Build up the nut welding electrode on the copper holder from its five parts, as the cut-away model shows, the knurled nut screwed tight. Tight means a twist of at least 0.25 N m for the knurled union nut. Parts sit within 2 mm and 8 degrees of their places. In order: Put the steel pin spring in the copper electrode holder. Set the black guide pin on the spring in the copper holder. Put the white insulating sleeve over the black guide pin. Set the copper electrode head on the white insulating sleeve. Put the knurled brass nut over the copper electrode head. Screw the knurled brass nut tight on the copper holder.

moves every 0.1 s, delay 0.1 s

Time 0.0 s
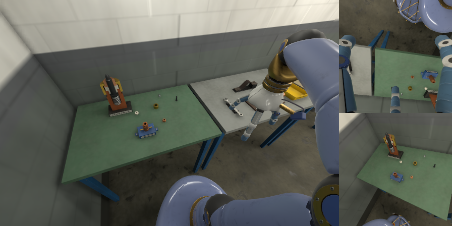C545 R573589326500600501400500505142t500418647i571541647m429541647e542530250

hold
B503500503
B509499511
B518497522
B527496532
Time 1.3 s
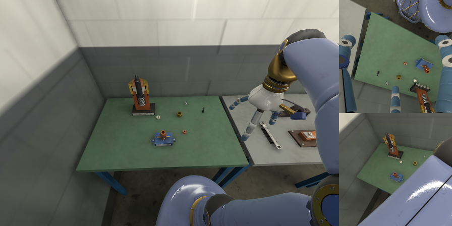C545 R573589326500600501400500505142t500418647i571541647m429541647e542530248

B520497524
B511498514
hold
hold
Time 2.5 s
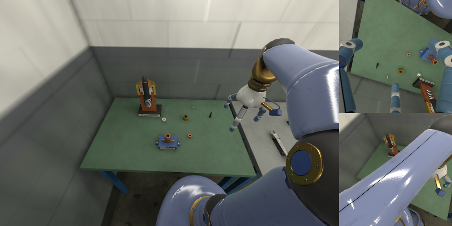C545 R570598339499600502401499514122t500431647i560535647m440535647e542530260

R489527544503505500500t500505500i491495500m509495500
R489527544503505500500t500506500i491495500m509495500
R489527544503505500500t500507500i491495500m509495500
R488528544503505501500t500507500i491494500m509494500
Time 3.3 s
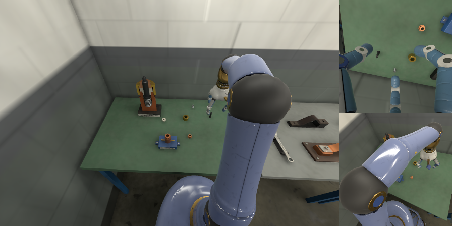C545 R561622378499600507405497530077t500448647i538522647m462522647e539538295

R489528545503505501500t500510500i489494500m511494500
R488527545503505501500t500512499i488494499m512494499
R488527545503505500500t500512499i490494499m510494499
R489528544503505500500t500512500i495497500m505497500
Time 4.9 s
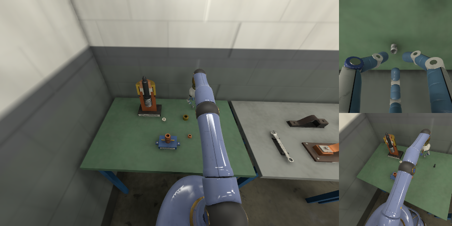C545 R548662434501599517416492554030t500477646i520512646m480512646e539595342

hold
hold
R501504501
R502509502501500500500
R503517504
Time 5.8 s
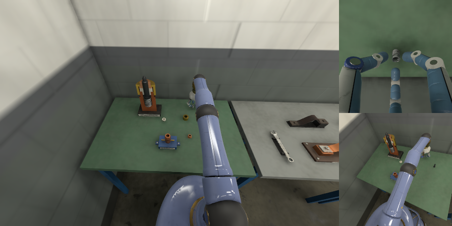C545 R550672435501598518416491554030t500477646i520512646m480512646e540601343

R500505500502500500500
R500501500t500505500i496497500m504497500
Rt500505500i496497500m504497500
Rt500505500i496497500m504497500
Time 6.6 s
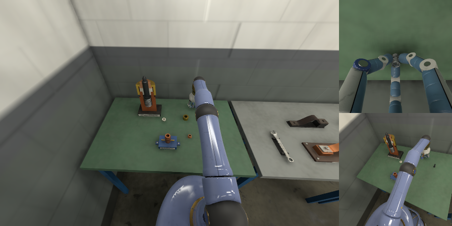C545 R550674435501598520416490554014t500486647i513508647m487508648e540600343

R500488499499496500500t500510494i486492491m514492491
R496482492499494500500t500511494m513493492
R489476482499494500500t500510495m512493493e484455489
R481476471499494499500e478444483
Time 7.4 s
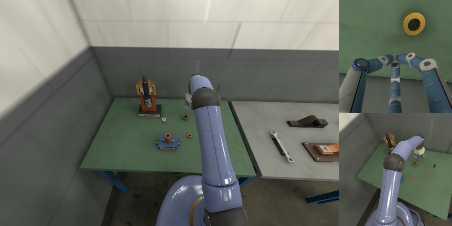C545 R538660417499598518409491540011t500487646i512507646m488506646e530572332

R473488458497493499500
R473488458497493499500
R473487458497494500500
R473487458498494500500
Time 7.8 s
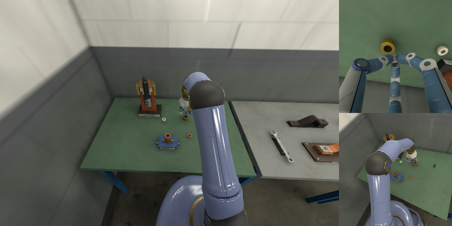C545 R526655399498599516405493531011t500487646i512507646m488506646e525556319

R473488458498493500500
R473488458497493500500
R474487458497494499500e493482469
R473488458498494499500
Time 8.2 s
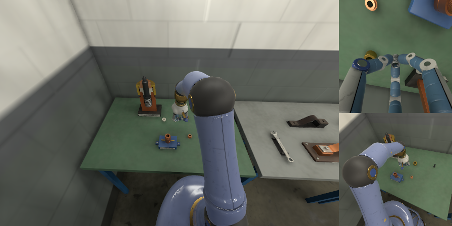C545 R514650381496599514403493522011t500487646i512507646m488506646e522545305

R473488458498494500500
R476490461498494500500
R478493466498494499500
R482495474497493499500i488492492
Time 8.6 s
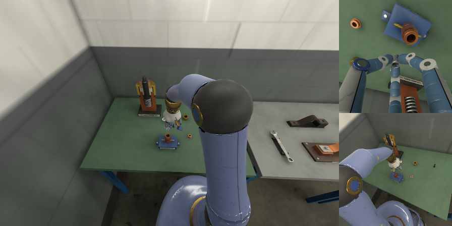C545 R502645363496599512401494513011t500487646i512507646m488506646e522538291

R488497482497493500500
R494499490498495500500
R497500496
hold
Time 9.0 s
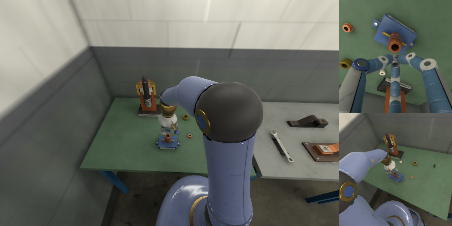C545 R498644356496600509400495505011t500487646i512507646m488506646e522536287

hold
hold
R502507500497500499500
R504515500493500497500
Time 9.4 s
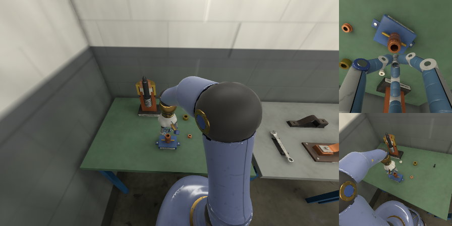C545 R498644356496600508400495505011t500487646i512507646m488506646e522536287

R503516501491500495500
R501513501491500495500
R500510501494500496500
R499507501497500498500
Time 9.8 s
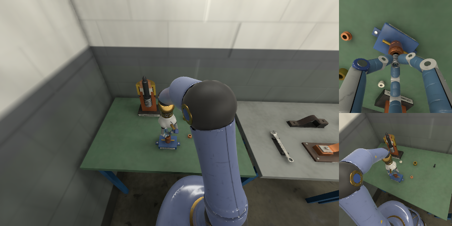C545 R499651356502600495400502505011t500487646i512507646m488506646e518540295

R499503501
R499502502
R499501502501500501500
R499501501504500502500i489492493
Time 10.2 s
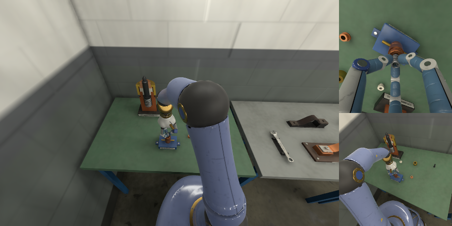C545 R498653357503600494400503505011t500487646i512507646m488506646e516542297

R501501499508500504500
R502501497510500505500
R502500497509500505500
R501500498506500503500
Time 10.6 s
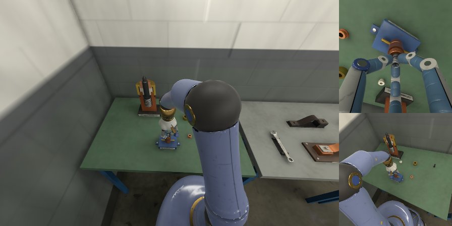C545 R499653356497600507400496505011t500486646i513506646m489506646e520538292

Ri487493493m510493494
hold
hold
Rt500505498i494496497m506496497
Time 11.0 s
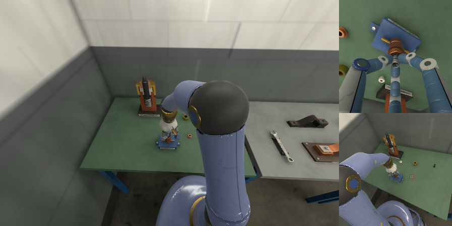C545 R499653356496600509400495505011t500486646i512506646m489506646e520538291

R500501500t500499500i500499500m501500500
Ri501500500m499501500
Rt500499500i501501500m499501500
Rt500499500i502501500m498501500
Rt500498500i503502500m498501500
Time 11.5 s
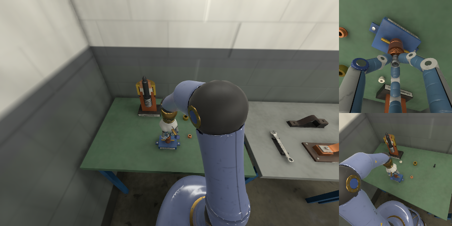C545 R499653356496600509400495505015t500484646i514507646m487507646e520538291

Rt500495500i505503500m496503500
Ri504503500
Rm497502500
R501498500i500501501
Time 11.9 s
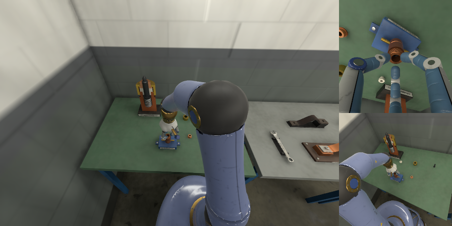C545 R499653356496600509400495505023t500480647i518509646m484509646e520538291

R503491502
R508484505499500500500
R520487514
R533493524498500499500
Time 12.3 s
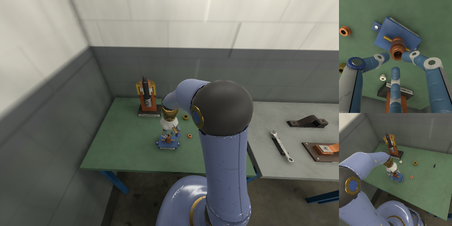C545 R500650357496600508400495505026t500479647i518510647m482510646e522537290

R540498529
R543501531e506509521
R544502531499500499500
R543503531
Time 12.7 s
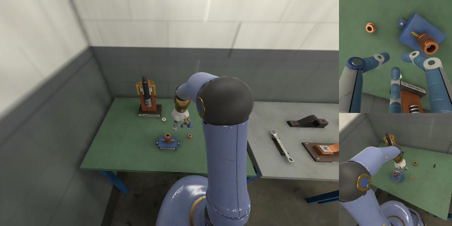C545 R517648369497600506400496505025t500479647i518510647m482510646e525540297

R544503532499500499500
R544502531
R544503531
R543503531500501499500
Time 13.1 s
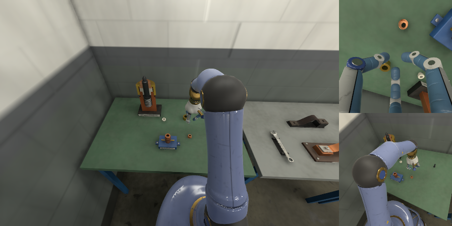C545 R537649382497600504400497505025t500479647i518510647m482510646e530546309

R543503531499501499500
R544503531499500499500
R544504531
R542505530500500499500
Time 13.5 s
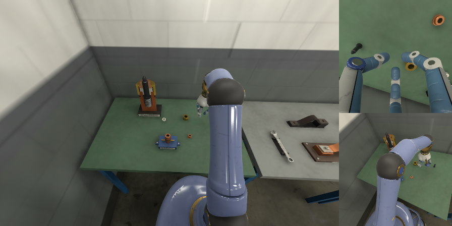C545 R556651395498600502400498505025t500479647i518510647m482510646e539556321

R537508527
R531512523500500499500
R521514515500500499500
R511513509500500499500
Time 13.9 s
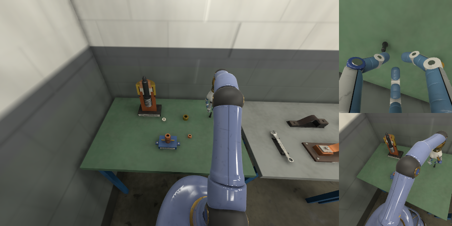C545 R573654406499600500400499505025t500479647i518510647m482510646e548571331

R504507504
R501502501
hold
hold
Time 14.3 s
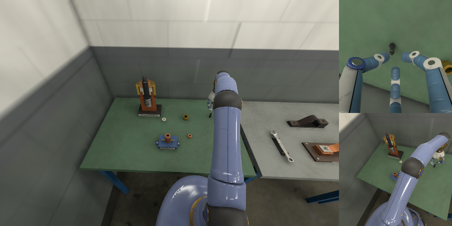C545 R576658409500600500400500505025t500479647i518510647m482510646e551576334

R500500500
hold
R501502500
R503506501
R504512502
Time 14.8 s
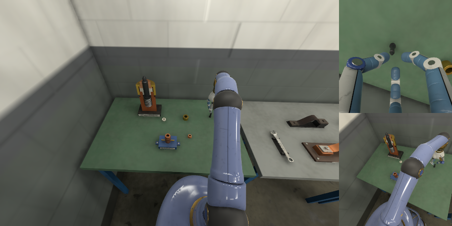C545 R577658409500600500400500505025t500479647i518510647m482510646e551576334

R504519503
R503521502e499512506
R502519501
R500514500t500505500i495497500m504498500
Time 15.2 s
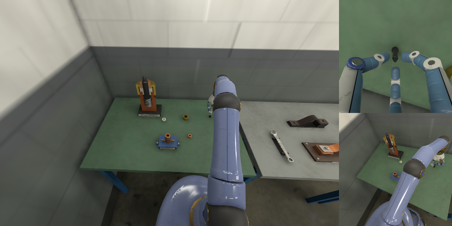C545 R578666409500600500400500505025t500479647i518510647m482510646e551580336

R500508500
Rt500505500i495497500m504498500
R500500500t500505500i495497499m504498500
Rt500505500i495497499m504498500
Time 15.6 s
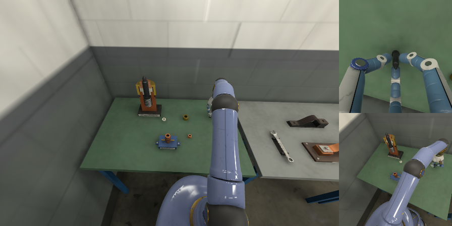C545 R578670410500600500400500505016t500484647i514508647m486509646e551582337

Rt500505500i495497500m504497500
Rt500505500i496498500m504497500
Rt500504498i496498498m504497498
Rt500510494i487492491m513492492
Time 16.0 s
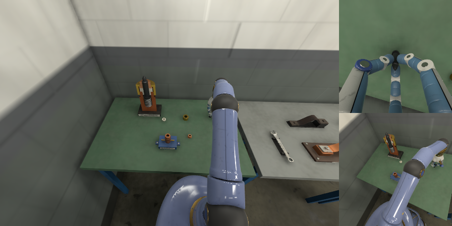C545 R578670410500600500400500505009t500488647i510506648m489507647e551582337

R500496500t500517489i479487483m521488484
R499488499t500514492i483490488m517490489
R493481494t500513493i484491490m516491490
R483477487
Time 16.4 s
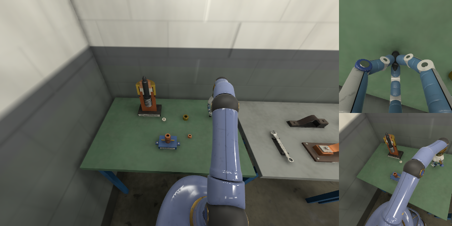C545 R578668409500600500400500505006t500489646i509505646m490506646e551581336

R472477480
R464480475t500514492i482489487m518490488
R460484472t500516491i480488485m520488486
R459486471t500518489i478487483m522487484
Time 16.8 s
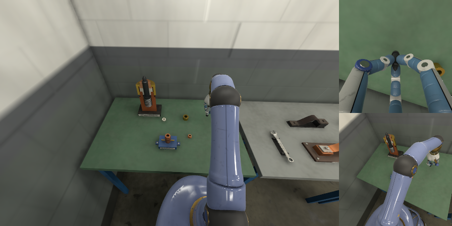C545 R567658402500600501400500505006t500489646i509505646m490506646e543566329

R458487470
R459488470
R459488470e479479475
R458487471e480481474
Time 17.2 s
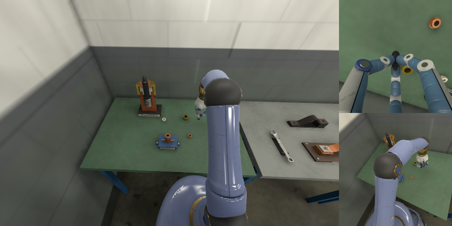C545 R549653390500600501400500505005t500490646i509505646m490506646e534553317

R458487471e484482474
R459488471
R459488471
R459488471
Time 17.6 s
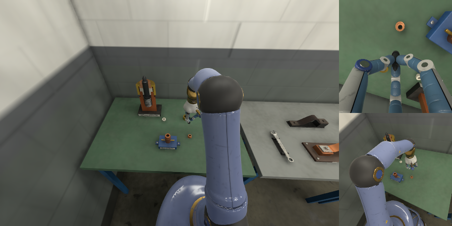C545 R530647377500600501400500505005t500490646i509505646m490506646e527544305

R459488471
R459488471
R462490473
R467493476
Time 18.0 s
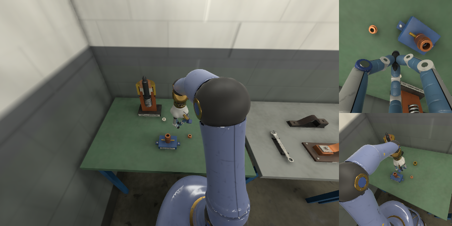C545 R512642365500600501400500506005t500490646i508505646m490506646e523539294

R474496482
R482498487t500512494i485490490m516490490
R489499493
hold
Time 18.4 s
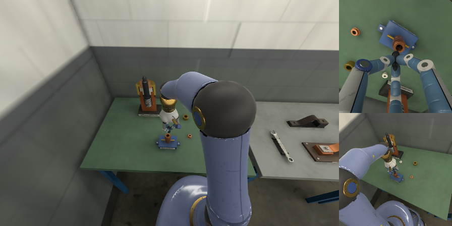C545 R500640357500600500400500506006t500490646i509505646m490506646e522537289

Ri485491490m516491490
hold
hold
R500507500498500497500
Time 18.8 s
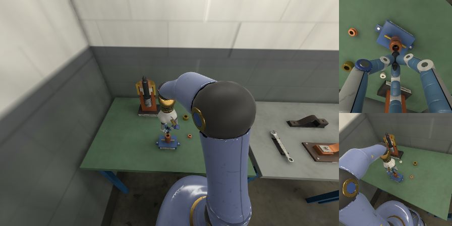C545 R499640356500600500400500506006t500489646i509505646m490506646e521537289

R499514500495500494500
R498515502493500494500
R498512503492500495500
R499509502494500496500
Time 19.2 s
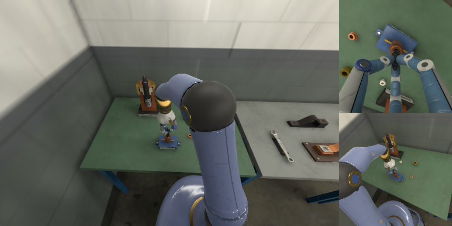C545 R498645356507599492400507505006t500489646i509505646m490506646e517540294

R499506501497500498500
R499503501
R499502502
R499502502
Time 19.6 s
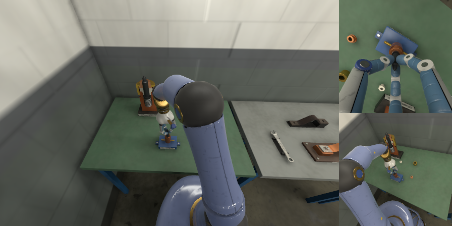C545 R498648357510599487401510505006t500489646i509505646m490506646e514543298

R500502501502500501500
R502503497507500504500
R503504494511500507500
R503505494510500506500
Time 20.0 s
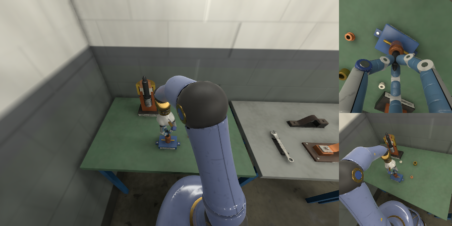C545 R498649357506600494400506505006t500489646i509505646m490506646e515542297

R501506497506500503500t500515492i483489489m518489488
R500504499503500501500t500513493i485490490m516490489
hold
Ri485491490
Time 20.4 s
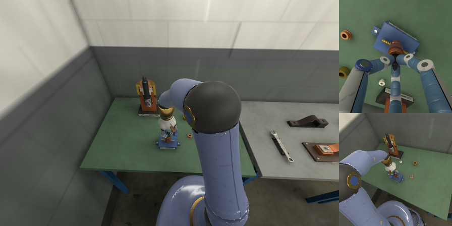C545 R499651356502600502400502506006t500489646i509505646m490506646e518539292

R500500500
Rt500510495i489493493m512493493
R500501500t500503499i496497498m504497498
Rt500499500i501500500m499500500
Rt500499500i501500500m499501500
Rt500498500i501501500m499501500
Rt500498500i502501500m498501500
Rt500495500i505503500m495502500
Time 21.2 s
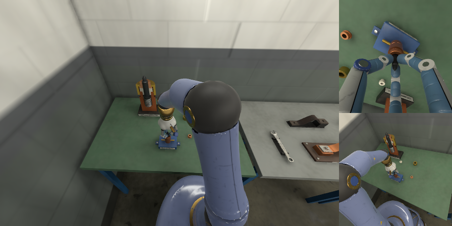C545 R499651356502600502400502506011t500486647i511506646m488507646e518539292

Ri505503500m496502500
R500500500
R500499500t500498500
R500491500500503500500t500493500i506504500m495503500
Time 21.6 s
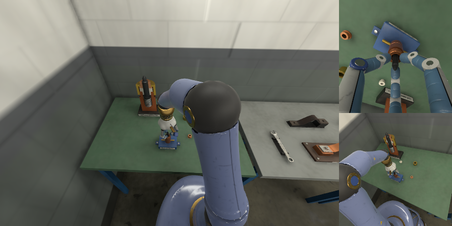C545 R499651356502600502400502506020t500482647i516509646m484509646e518539292

R500481501500507500500t500490500i509505500m491505500
R499474507499509500500i508505500e500497493
R498473516499509500500m495503500
R495490529500508500500
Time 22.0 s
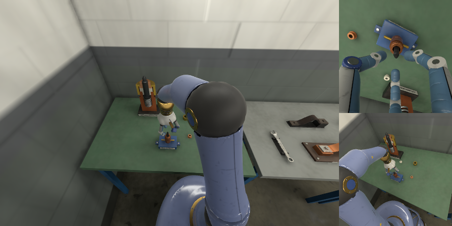C545 R498643358502600502401501516039t500473647i524513646m476513646e519538290

R494509539500509501500
R493520542499509501500
R493522542500508500500
R493523541501508500500
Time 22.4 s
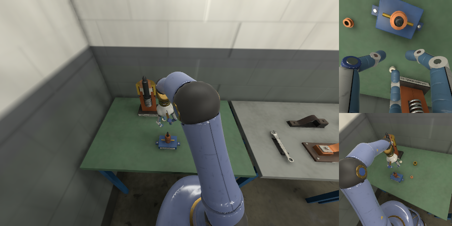C545 R496647377502600500405501530041t500472647i525514646m475514646e512548305

R493523541501509501500
R493524542501509501500
R493524540501508501500
R494524534501508501500
